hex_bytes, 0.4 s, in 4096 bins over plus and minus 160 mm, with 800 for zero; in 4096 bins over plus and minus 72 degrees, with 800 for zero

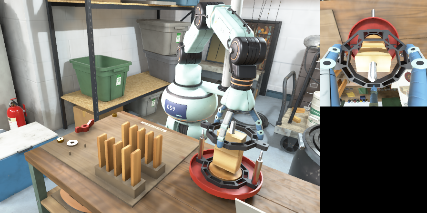R 235 353 635, 0 100 1, 34 1 -94, 142, tips 0 -83 146, 72 41 146, -68 40 147. Base. Camera 549, 2 39 92, 100 -4 0

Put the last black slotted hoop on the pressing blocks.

7FE7F88D57FC80E8001068008008007FF7F48017EB806800800800800
